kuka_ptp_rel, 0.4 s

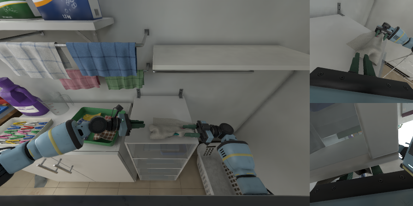R joints 33 18 -2 76 110 -92 -83, 461 -169 905, 0 100 4, -100 0 9, 41. L joints 65 49 -69 107 96 -26 148, 483 70 933, 30 -86 -42, -92 -37 12, 13. Torso joints 472. Base. Head 0 43. Camera 153 0 1397, 73 0 -68, 0 -100 0

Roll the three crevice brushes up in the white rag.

R: PTP_REL {A1 0.03, A2 -0.31, A3 0.30, A4 -0.56, A5 -0.57, A6 -0.50, A7 -5.13}
R: GRIP(32.3)
L: PTP_REL {A1 0.01, A2 -0.03, A3 0.01, A4 -0.05, A5 0.03, A6 -0.02, A7 -0.03}
